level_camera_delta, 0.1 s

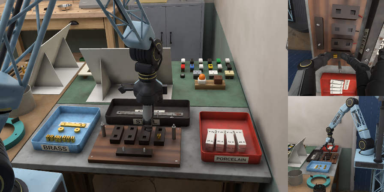R -15 592 837, -1 100 0, 12 0 99, 26, tips 0 -26 176, 30 125 157, 0 24 178, -30 125 157. Camera 686, -3 50 87, 100 6 0

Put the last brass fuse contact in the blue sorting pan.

R529533496500501499499t500500500i500500501m500500500r500500500
